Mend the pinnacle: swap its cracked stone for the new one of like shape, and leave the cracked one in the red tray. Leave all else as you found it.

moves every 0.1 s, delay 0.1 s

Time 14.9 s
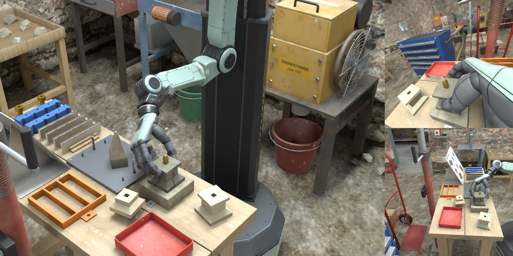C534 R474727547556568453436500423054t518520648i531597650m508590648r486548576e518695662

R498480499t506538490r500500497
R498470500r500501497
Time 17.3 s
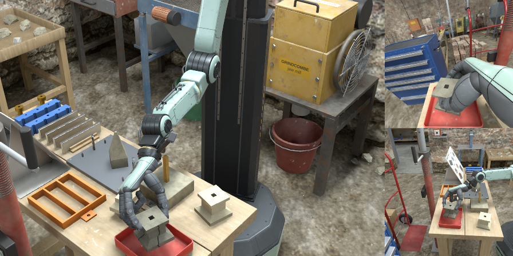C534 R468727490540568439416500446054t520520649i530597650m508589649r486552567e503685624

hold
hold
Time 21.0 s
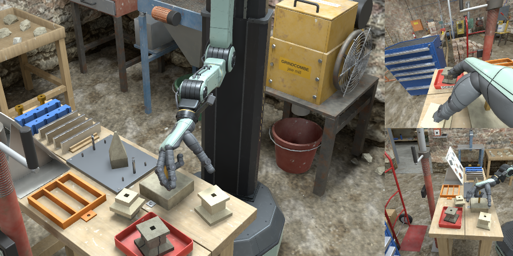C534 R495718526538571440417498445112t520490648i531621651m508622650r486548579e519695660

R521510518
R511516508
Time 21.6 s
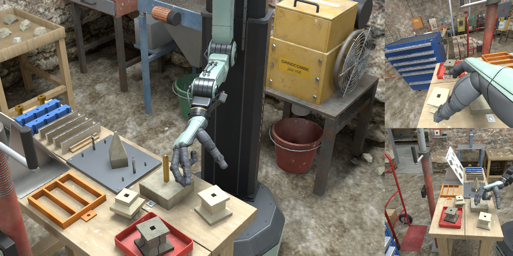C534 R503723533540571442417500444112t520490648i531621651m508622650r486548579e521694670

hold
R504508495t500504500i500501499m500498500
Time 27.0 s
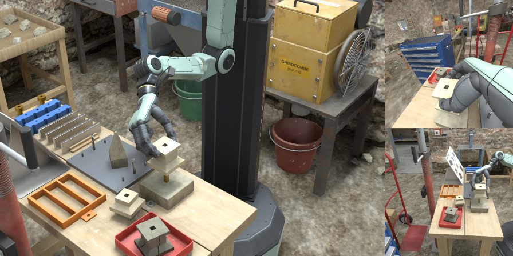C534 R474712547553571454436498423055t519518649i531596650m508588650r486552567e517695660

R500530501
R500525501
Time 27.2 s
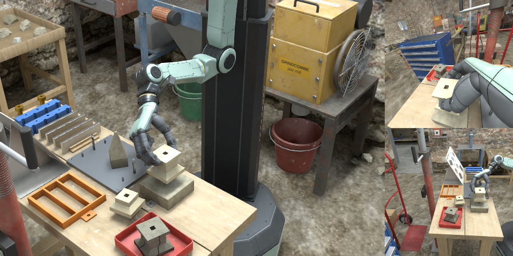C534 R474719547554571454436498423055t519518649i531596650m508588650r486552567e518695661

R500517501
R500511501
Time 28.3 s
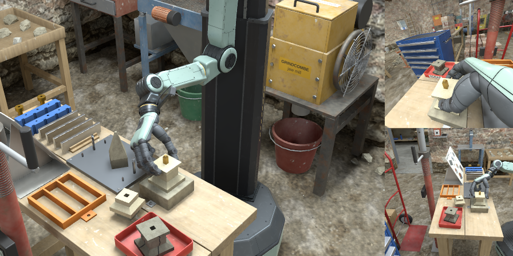C534 R474727547553571453436498424059t520515649i531598650m508589650r486552567e519695662

Rt500498500i500503500m500503500
Rt500494500i500507500m500509500r500498504
Rt500491500i500509500m500514500r500497507
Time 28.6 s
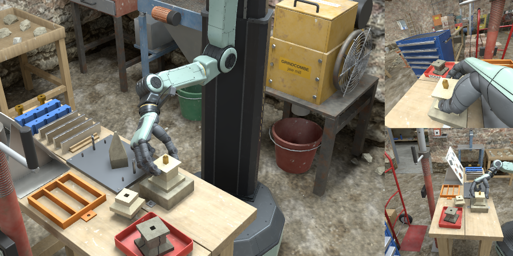C534 R474727547553571453436498423062t520514648i531599650m508591650r486552567e519695662

Rt500492500i500510500m500514500r500497509
Ri500506500m500508500r500498508
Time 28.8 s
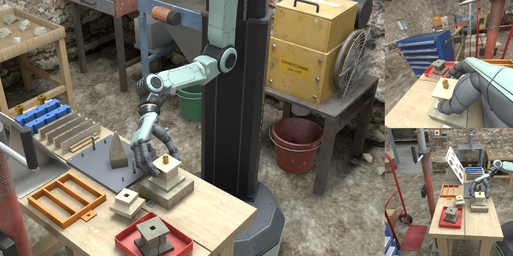C534 R474727547553571454436498423075t520509648i531606650m508600650r486549572e519695662

Rt500499500i500502500
R499498501t500499500m500501500r500500503
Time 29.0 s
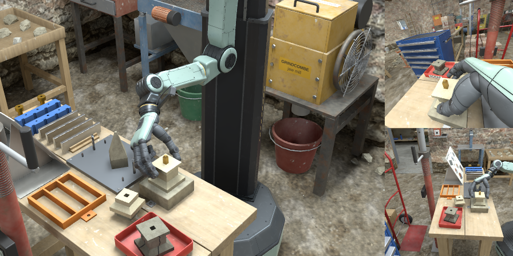C534 R474727547553571454436498423083t520506648i531610650m508606650r486548577e519695662

R495489504t500496500i500503500m500505500r500500502
R490479509500502500500t500493500i500507500m500508500
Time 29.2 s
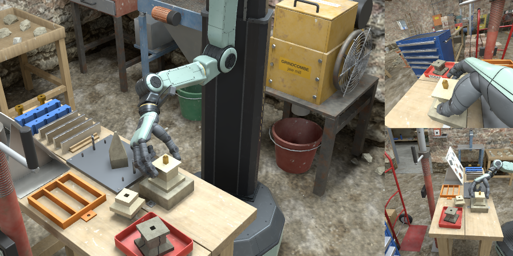C534 R474726548553571454436498423083t520505648i531610650m508606650r486548579e519695662

R484470515500506500500t500491500i500509500m500510500
R479467521500510500500i500505500
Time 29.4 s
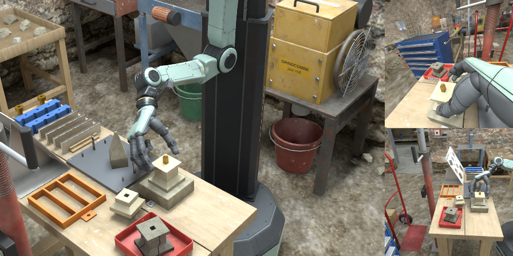C534 R471720550552571452434498425093t520501649i531614650m508611650r486548580e519695662

R473475528501512499500
R469487533501512499500i499498500
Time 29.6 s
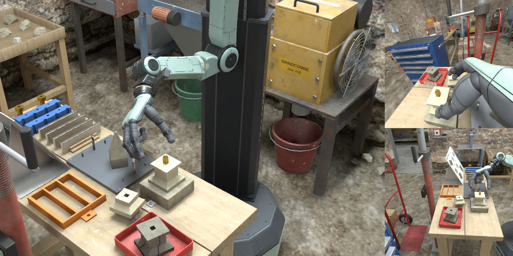C534 R465713555548571448427498431102t520496648i531618650m508616650r486548580e520695664

R466497535501511500500
R465502536501510500500i500499500
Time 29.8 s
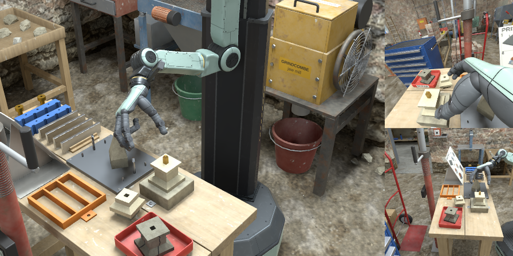C534 R458711563543571444421499438102t520496648i531617650m508616650r486548580e522695665

R465504536501510500500
R466505536501511500500
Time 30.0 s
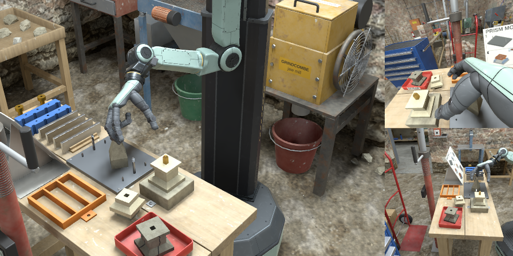C534 R450712570539571441417500444102t520496648i531616650m508616650r486548580e523695666

R466506535501511500500
R467510534501511500500
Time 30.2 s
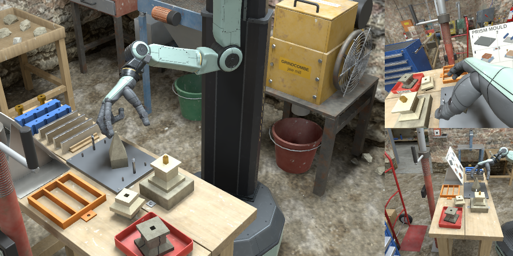C534 R443713578534571438413500451102t520496648i531616650m508616650r486548580e524694666

R471521529501512500500
R479531522501513500500
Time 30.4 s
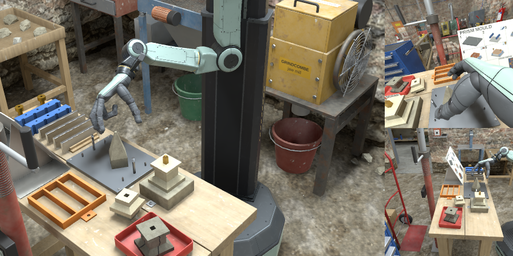C534 R435715585529571436409500459102t520496648i531616650m508616650r486548580e524694665

R489531513501510501500
R496526506501507501500
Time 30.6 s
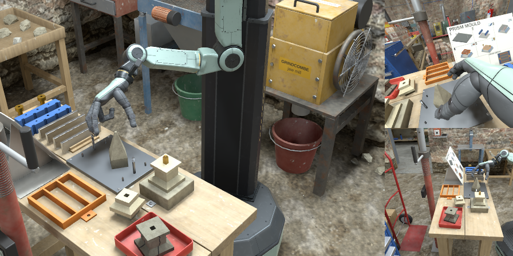C534 R431722589523571434405501467102t520496648i531616650m508617650r486548580e526694665

R499515502
hold
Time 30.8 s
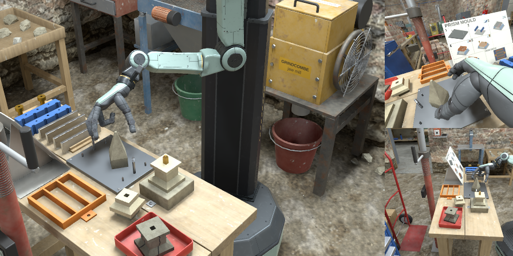C534 R430727590520571433404500471102t520496648i531616650m508617650r486548580e528694666

hold
hold
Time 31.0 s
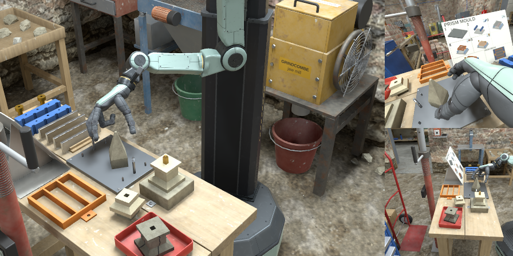C534 R430728590520572433404500471102t520496648i531616650m508617650r486548580e529694666

R503509494500501500500t500505500i500497500m500497500
R505518488500502500500t500508500i500493500m500493500
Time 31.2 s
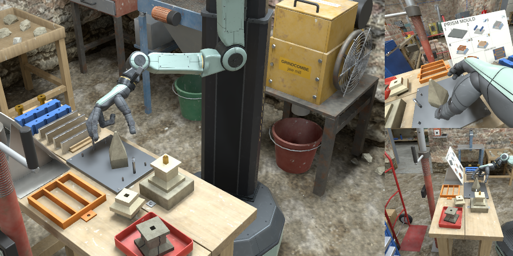C534 R430728590520572433404500472102t520496648i531616650m508617650r486548580e529694666

R507525483500502500500t500511500i500490500m500490500
R507528481500502500500t500511500i500489500m500489500
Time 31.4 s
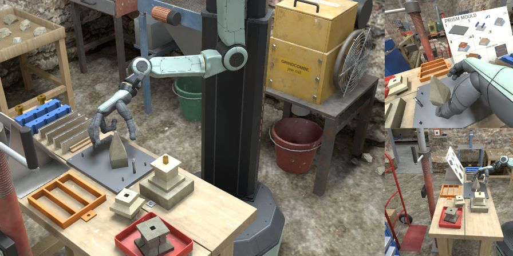C534 R432733587519572433404500473091t520501649i531612650m508612650r486548580e529694667

R506525484t500511500i500489500m500489500
R504519488500501501500t500512500i500489500m500489500
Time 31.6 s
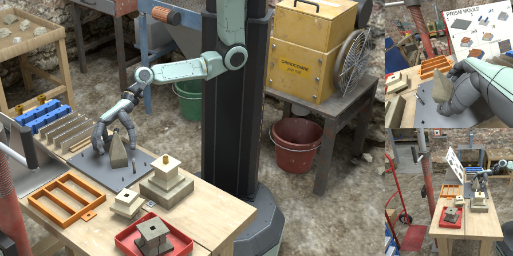C534 R433739582519572433403501474078t520508649i531605650m508605650r486548580e529694668

R502510494t500511500i500489500m500489500
R501503498t500510500i500489500m500489500
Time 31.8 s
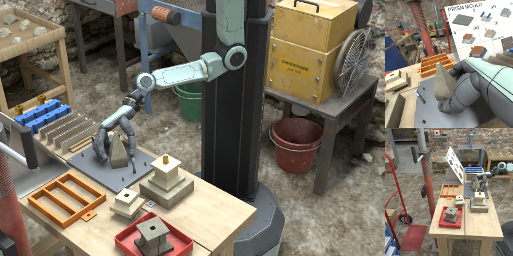C534 R434743580518572433403500475064t520515649i531598650m508598650r486548580e529694668

Rt500509500i500489500m500489500
Rt500509500i500495500m500493500
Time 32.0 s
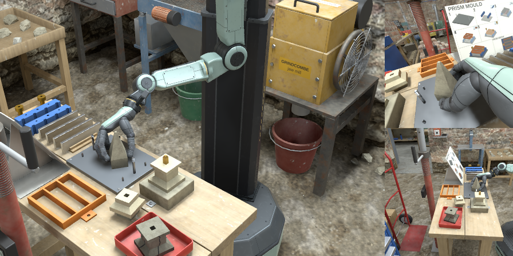C534 R434743580517572433403500475052t520521649i531592650m508592650r486548580e528694668

Rt500504500m500497499
Rt501520496i499491498m500492497r500501497
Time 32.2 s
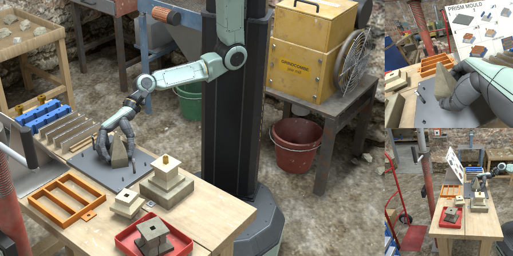C534 R434743580517572433403500475050t520521649i531590650m508590651r486548580e528694668

Rt502534491i498483496m499485494r500500496
Rt503538489i498481496m499482494
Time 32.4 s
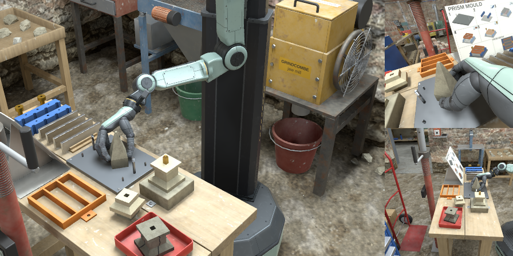C534 R434743580517572433403500475049t520522649i531590650m508590650r486549578e528694668

R500499500t503539488i498478495m499479493r500500497
R500494500r500500497
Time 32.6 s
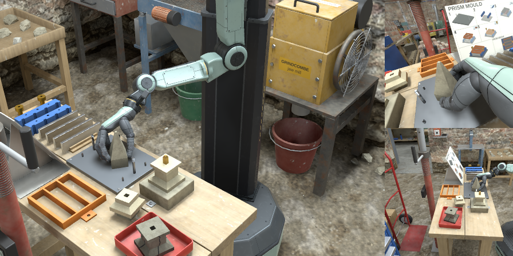C534 R434743580517572433403500475047t520523649i531589650m508590650r486548576e529694668

R500487500r500500497
R500471499500496500500r500501497
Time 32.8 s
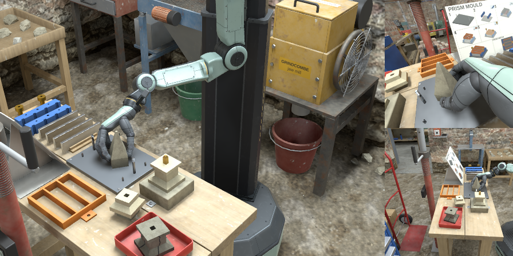C534 R434742580517572433403500475047t519523649i531589650m508590650r486548574e529694668

R502457497500491500500t505539488r500501497
R507451492500488500500
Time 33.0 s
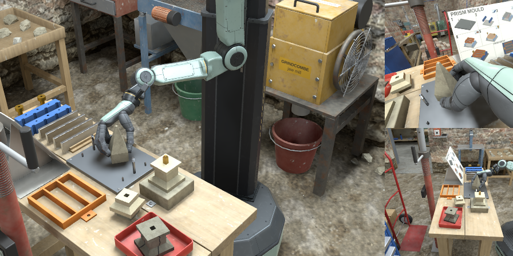C534 R434734580520572434404500471047t518523649i531589650m508589650r486549572e528694668

R514452486500486500500r500501497
R523459478500486500500
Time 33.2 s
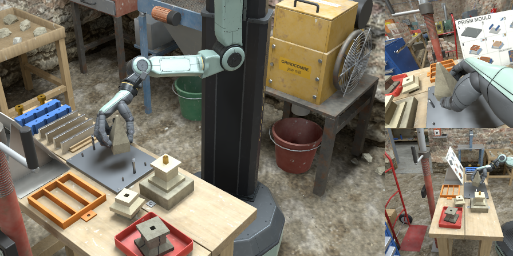C534 R437724578526572436407500462047t519523649i531589650m508589650r486549571e526694667

R531468472499486499500
R536475469499487499500r500501498
